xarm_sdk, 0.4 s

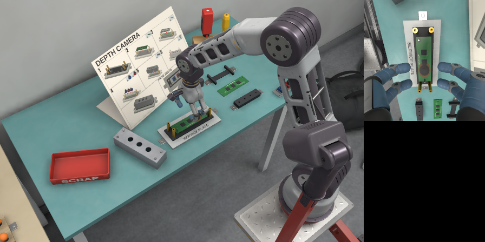R 785 112 94, 1 0 -100, 100 0 1, 49, tips 18 -33 131, 18 32 132, -18 33 131, -18 -33 131. Camera 92 653 1150, 50 -36 -79, -59 -81 0
arm.set_servo_cartesian([785.1, 112.1, 93.8, 179.5, 0.1, 89.8])
arm.set_gripper_position(330)
arm.move_thumb(18.4, -32.5, 131.4)
arm.move_index(18.4, 32.4, 131.6)
arm.move_middle(-18.4, 32.7, 131.5)
arm.move_ring(-18.4, -32.6, 131.4)

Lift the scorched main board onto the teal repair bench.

arm.set_servo_cartesian([784.6, 111.4, 83.0, 179.4, -0.1, 89.2])
arm.set_gripper_position(325)
arm.move_thumb(18.4, -32.4, 131.8)
arm.move_index(18.4, 32.2, 131.5)
arm.move_middle(-18.4, 32.7, 131.9)
arm.move_ring(-18.4, -33.0, 131.7)
